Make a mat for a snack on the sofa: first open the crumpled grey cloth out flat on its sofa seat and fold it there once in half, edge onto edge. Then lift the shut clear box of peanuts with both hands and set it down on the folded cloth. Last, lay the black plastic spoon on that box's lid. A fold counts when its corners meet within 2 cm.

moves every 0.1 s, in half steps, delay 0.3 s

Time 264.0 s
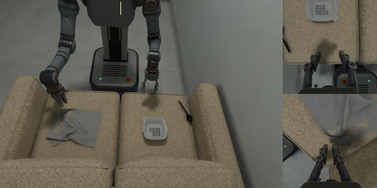C558 R406742371503600495438498422014e404707452 L534732393501593462400500498058e542713487

R522500496498494494500
R546504492495486487500
R580508486494476479500
R606512481492470471500
R625512476492464467500
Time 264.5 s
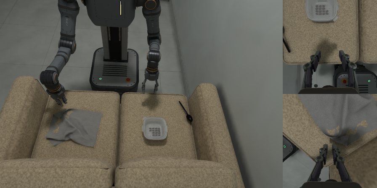C558 R407742370502600495438497421014e405707452 L534732393501593463400500498059e542713487

R637514474491462463500
R641514472490460461500
R642514474490458461500
R635514474488460462500
R624518479489462464500
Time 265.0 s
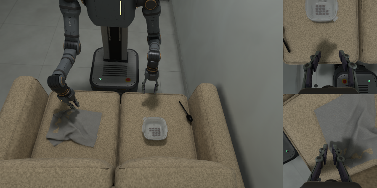C558 R427745366522597493455504411014e413707450 L534732393501593463400500498058e542713487

R596532482492472471500
R564546490
R534554494497492491500
R513554502
R497538522497496497500
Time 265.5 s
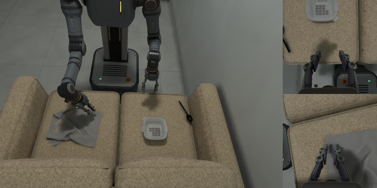C558 R451749362545589495479505402014e422704446 L534732393501593462400500498058e542713487

R487522547495496498500
R478512574495494498500
R474512592497492497500
R469512603496490495500
R467510610498490494500 L500498500
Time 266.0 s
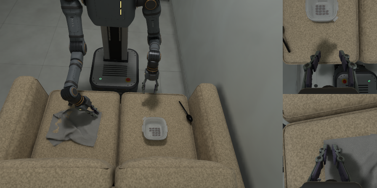C558 R453756364548588494483503402014e422705447 L534732393501593462400500498059e542713487

R466510612500488494500
R468510612501488496500
R470512600501488497500
R475512584501490497500
R481512560
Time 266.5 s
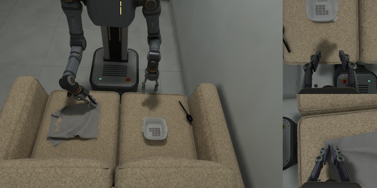C558 R448756381551585493488499401013e418712464 L534732393501593462400500498058e543713487

R488512536504496501497
R493512522504498501509
hold
hold
hold
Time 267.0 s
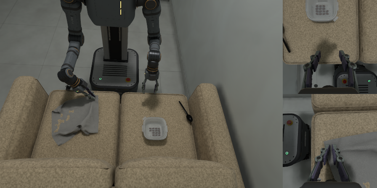C558 R444756393554584494493497400012e412714477 L534732393501593462400500498058e543713487

hold
hold
hold
hold
R497490503505500502517
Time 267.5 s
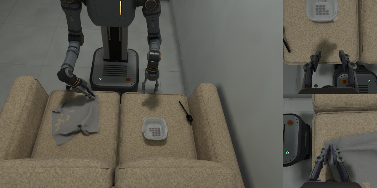C558 R444756393554584494493497400013e411714477 L534732393501593462400500498058e543713487

R499468492
R505448462505498509500
R513434425502498516500
R523448394503496525500
R529466375502496529500
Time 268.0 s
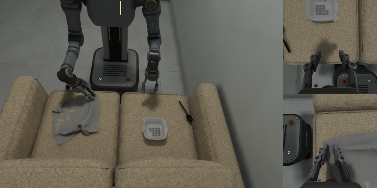C558 R444755393553584496493499400026e411715477 L534732393501593463400500498058e543713487

R533482363501494533500
R534488360500494534500
R534492360500494536500
R533498367500496534500
R525516393498498529500
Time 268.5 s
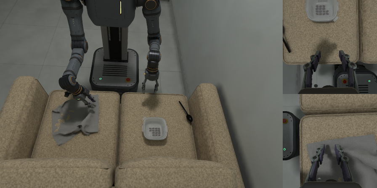C558 R448748372540592499496500400031e422710456 L534732393501593462400500498058e543713487

R517534424496498518500
R508550459
R503554480
R500544494
R497528499498500501487
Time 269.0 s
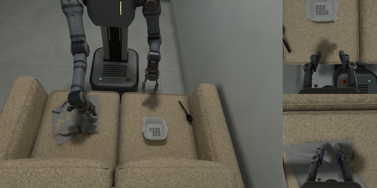C558 R454750351522597501499501400031e430693432 L534732393501593463400500498059e543713487

hold
R499510503501500502468
hold
hold
hold
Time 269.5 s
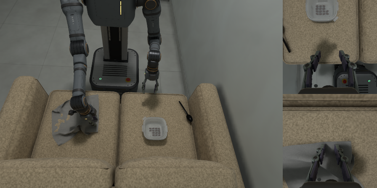C558 R454755349521598499499499400025e430690429 L534732393501593462400500498058e543713487

hold
hold
R499498504
R499482503
R500462500
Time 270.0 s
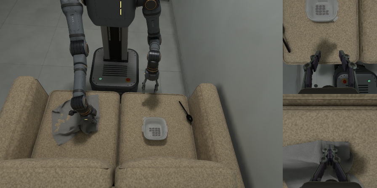C558 R454756349521598499499499400000e430689429 L534732393501593462400500498059e543713487

R501438497
R501420496
R500410494
R502408493
R502418493
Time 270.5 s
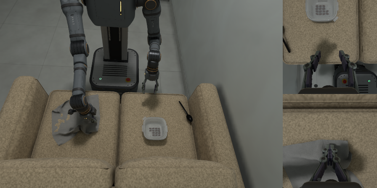C558 R454751349521598500499500400000e431690429 L534732393501593463400500498059e543713487

R501434496
R499456498
R500476500
hold
hold
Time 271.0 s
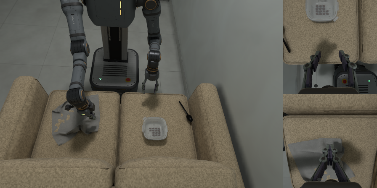C558 R454736347521598500499500400000e432688428 L534732393501593463400500498058e543713487

hold
R498518505494500496534
R497542510489500493500
R495572515484500491500
R493588517481500488500
R493590515483500489500
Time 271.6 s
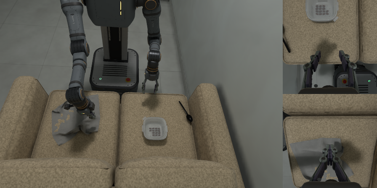C558 R454734347521598499499500400000e432687428 L534732393501593463400500498059e543713487

R494582513
R496568508492500496500
R499556504
R499538503
R499522503498500501489
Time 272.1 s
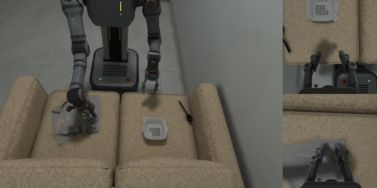C558 R453749349527596490499490401034e430696436 L534732393501593463400500498059e543713487

R498512501
R498514501500500500478
R498512501
R499510498500500500471
R499510498
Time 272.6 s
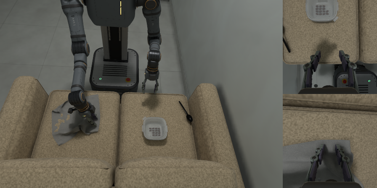C558 R453756350527595488499488401034e429697437 L534732393501593462400500498058e543713487

hold
hold
hold
hold
R499504503
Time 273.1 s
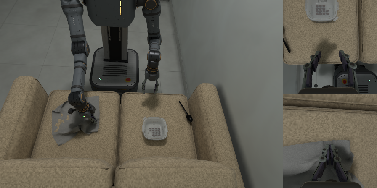C558 R453756350527596489499489401001e429697437 L534732393501593462400500498059e543713487

R500488500
R499466498
R501440496
R502416493
R504406494
R504404492
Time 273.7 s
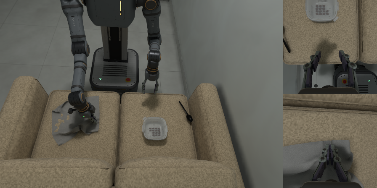C558 R453755349527596489499489401001e429697437 L534732392501593463400500498058e543713487

R502416495
R502430495
R501454497
hold
hold
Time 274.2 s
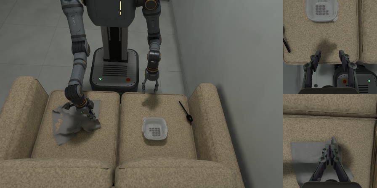C558 R454738348527596489499488401001e430695435 L534732393501593463400500498058e543713487

hold
hold
hold
hold
hold
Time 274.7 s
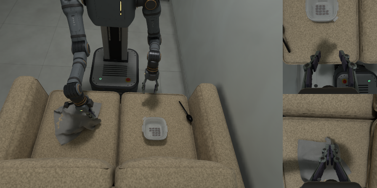C558 R454734348527596489499489401001e431694434 L534732393501593463400500498058e543713487

hold
hold
hold
hold
hold
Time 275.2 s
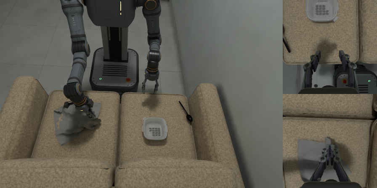C558 R454734348527596489499489401001e431694434 L534732393501593463400500498058e543713487

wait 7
R502478510
R504458518
R508444523
R508444523
R506460517500500500500
hold
hold
hold
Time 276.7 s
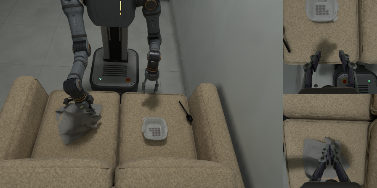C558 R455728350527595488499488401001e432695435 L534732393501593463400500498059e543713487

hold
hold
hold
hold
R503498478501506497500
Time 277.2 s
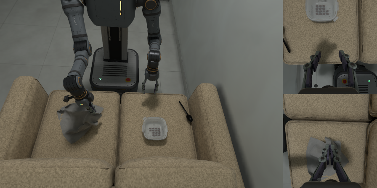C558 R455725351527596489499488401001e433695435 L534732393501593463400500498058e543713487

R508498452503510497500
R515498422505516496500
R519498406505520496500
R521504399501522496500
R523514400494524500500
R525534410481528507500
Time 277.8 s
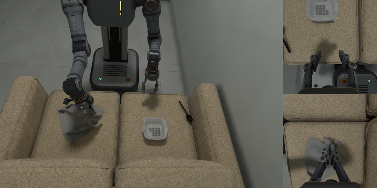C558 R456725346528595489495490401001e432691431 L534732393501593462400500498058e543713487

R526552425471528515500
R520568461480520516500
R511576500493506511500
R499578539509494507500
R490578565522486507500
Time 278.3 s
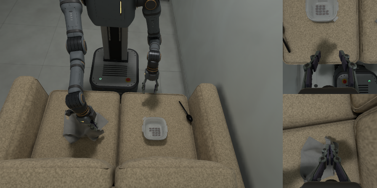C558 R461730328524595482480486403001e432674419 L534732393501593462400500498058e543713487

R487574581527482509500
R484570585526480514500
R484562580524480515500
R487550569520482514525
R492530548514488510500
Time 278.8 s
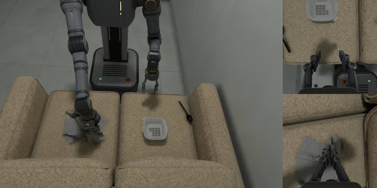C558 R461744333518597486483489402001e434674419 L534732393501593463400500498058e543713487

hold
R497502514
R498494507
R495476508504500501500
R490456512509500497488
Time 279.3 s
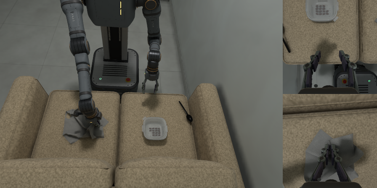C558 R459754344511599499493500400009e435678422 L534732393501593463400500498058e543713487

R477436530514502491500
R461430552517506483500
R449442576517510477500
R441460589516512473500
R445478584513510476500
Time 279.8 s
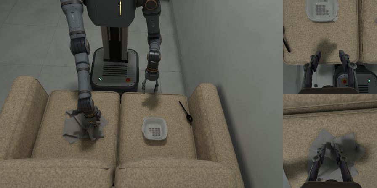C558 R458749346512599503493504400026e434680423 L534732393501593463400500498058e543713487

R455488569510508481500
R469494545
R484496525
R491498512503502497500
R498498505
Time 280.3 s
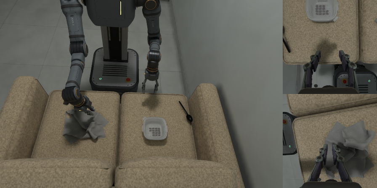C558 R449742359527596510488513402014e427696434 L534732393501593463400500498059e543713487

hold
hold
R481500494499496504497
R458504490497490510500
R427508480495484517500
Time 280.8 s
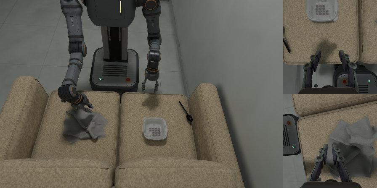C558 R447741362530595511487516402014e425698436 L534732393501593463400500498058e543713487

R402512476494478524500
R385514469492474531500
R376516468493472532500
R380520469493472532500
R394526470492474531500
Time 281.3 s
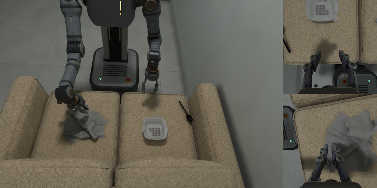C558 R439743360523597511492514401011e422696434 L534732393501593462400500498058e543713487

R422540479
R448550487
R473556495498494507500
R489552500499498503511
R496534506496498501500
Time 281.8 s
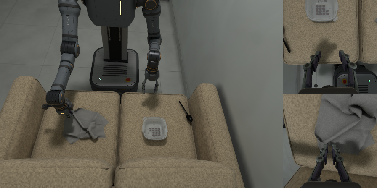C558 R418747354502600510507509401011e416692430 L534732393501593462400500498058e543713487

R498518511496500501522
R498506518
R499506520497500499526
R499506522497500499500
R497504522496500499511
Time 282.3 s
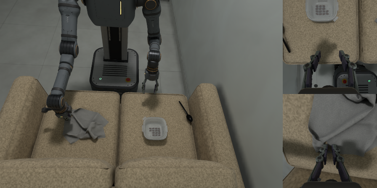C558 R415755354499600508509508401017e416692430 L534732393501593462400500498059e543713487

R498504524496500499500
R498506524493500498516
R497506522
R497508522493500498512
R499508520
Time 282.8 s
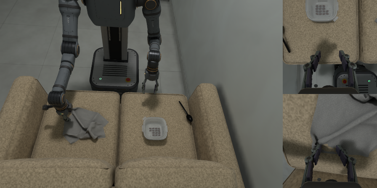C558 R414756357499600505510505401054e415697435 L534732393501593463400500498059e543713487

R498508518494502500500
R499508515485502499500
R498508513475500496500
R500506511477500496500
R498504507484500497500
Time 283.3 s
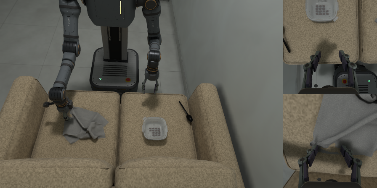C558 R414757360500600501510501400073e414702441 L534732393501593462400500498059e543713487

hold
hold
hold
hold
R496506501494500502500
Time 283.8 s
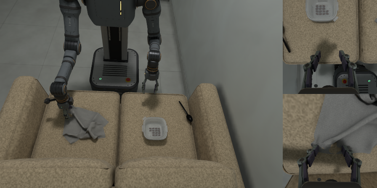C558 R414757362501599489509489401073e413706449 L534732393501593462400500498058e543713487

R492506501492500503500
R479504501491500510500
R466504500491502516500
R449504499490502525500
R434504498488504532500
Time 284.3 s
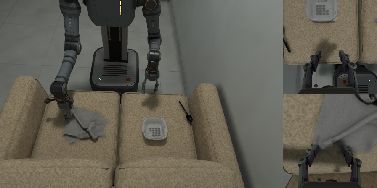C558 R414757362501599488509488401073e413707450 L534732393501593462400500498058e543713487

R423504500490506538500
R417504500492506541500
R416502498492506541500
R419504499493506541500
R428504501497506537500
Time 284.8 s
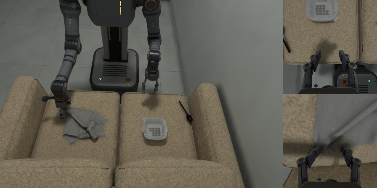C558 R405757362486598483509484402071e413708452 L534732393501593462400500498058e543713487

R441502502500506530500
R459496504504504522500
R475488507507502512500
R485488518507500508500
R489490527506500504500
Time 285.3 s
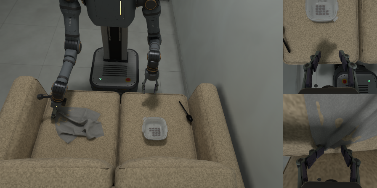C558 R391758362463591481509484402070e413708453 L534732393501593462400500498058e543713487

R488494538505500502500
R490494542
R498480535
R510462526502500499460
R531444514502502493460
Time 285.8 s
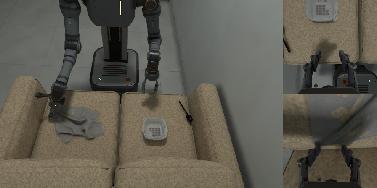C558 R388756365457589485509488401072e412709455 L534732393501593463400500498059e543713487

R550436510505502485460
R570446505508504474460
R582460502509504465460
R594476500510504456473
R597484499511506454500
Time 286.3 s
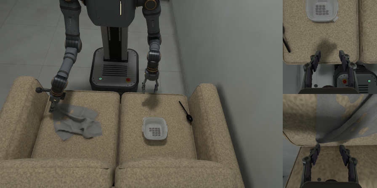C558 R390750370459590486509489401054e412710458 L534732393501593463400500498058e543713487

R602488499512506451500
R601488497512506451500
R599488498510506452500
R593490498509506454500
R578492499507504461500
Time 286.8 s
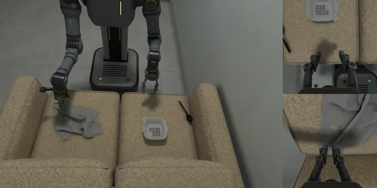C558 R406745370483598493503493400014e415708453 L534732393501593462400500498058e543713487

R561492499506502470500
R538494499504502482500
hold
hold
R503498501
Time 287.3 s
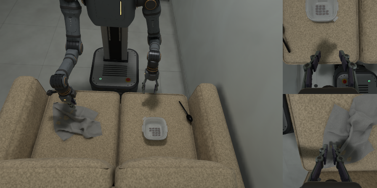C558 R423743369510600499499499400014e416706449 L534732393501593462400500498058e543713487

hold
hold
R510484498498504494500 L486490486502508506460
R520470497498510488500 L471482468502518512460
R535448492494518479500 L451472441504532522460
R547434489494524472500 L435464421505544530460
